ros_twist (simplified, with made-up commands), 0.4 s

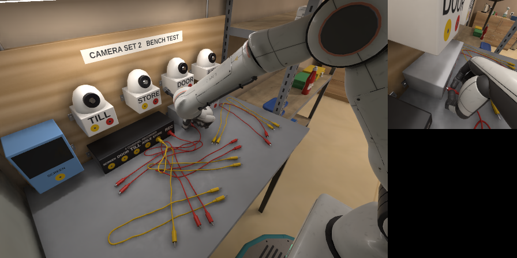R 738 -79 814, 40 1 -92, 2 -100 0, 0, tips 25 51 154, 26 78 156, 9 64 89, -15 62 79, -32 60 72. Base. Camera 240 401 1344, 55 -55 -63, -71 -71 0

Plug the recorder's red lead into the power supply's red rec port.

twist: {linear: {x: 0.002, y: 0.000, z: 0.010}, angular: {x: 0.00, y: 0.00, z: 0.00}}
gripper: {position: 0.000}
thumb: {thumb_x: 0.004, thumb_y: 0.021, thumb_z: -0.015}
index: {index_x: 0.004, index_y: -0.018, index_z: -0.015}
middle: {middle_x: 0.000, middle_y: 0.000, middle_z: 0.000}
ring: {ring_x: 0.000, ring_y: 0.000, ring_z: 0.000}
little: {little_x: 0.000, little_y: 0.000, little_z: 0.000}
cmd_vel: {linear: {x: 0.000, y: 0.000}, angular: {z: 0.000}}
